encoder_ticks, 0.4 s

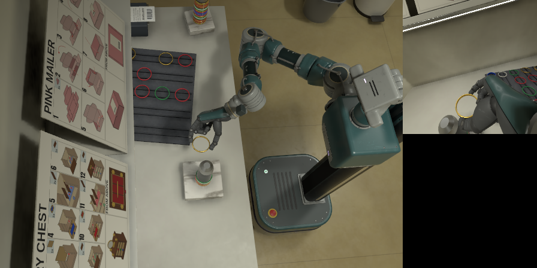R joints 69 43 -56 127 40 -80 116, 543 -6 232, 32 69 -65, 90 -43 0, 37, tips 15 10 124, 15 81 126, 6 44 68, -10 41 60, -21 40 55. Torso joints 622. Base. Camera 687 458 1514, -11 -36 -93, -99 10 8
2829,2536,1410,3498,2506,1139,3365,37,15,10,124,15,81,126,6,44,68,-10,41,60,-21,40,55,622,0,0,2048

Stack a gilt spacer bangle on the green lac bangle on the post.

2841,2444,1371,3490,2467,1121,3384,22,17,16,124,16,75,125,6,44,67,-10,41,60,-21,40,55,622,0,0,2048
